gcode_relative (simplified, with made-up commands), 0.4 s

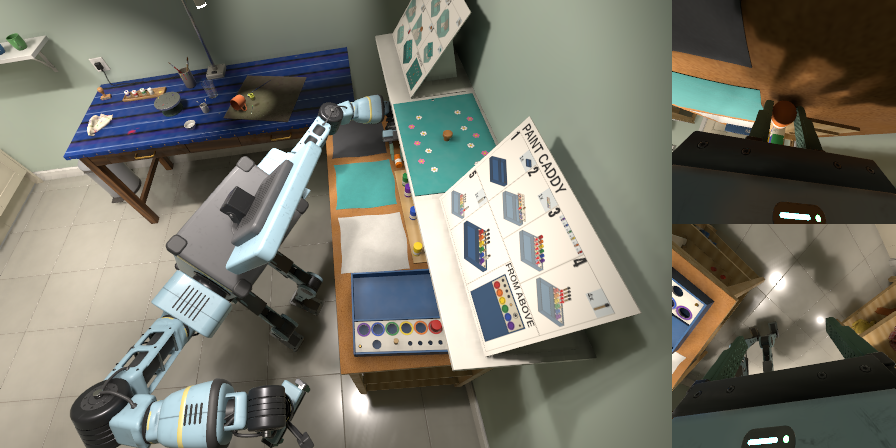R 469 -334 233, 0 0 -100, 0 -100 0, 110. L 294 705 20, 37 -60 -71, 84 54 0, 29. Base. Camera 672 -261 1127, -35 41 -84, 87 48 -12

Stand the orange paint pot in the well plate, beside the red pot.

T2 G91 G1 X-7.5 Y-13.3 Z26.7 A2.0 B1.0 C-2.7 S21.6
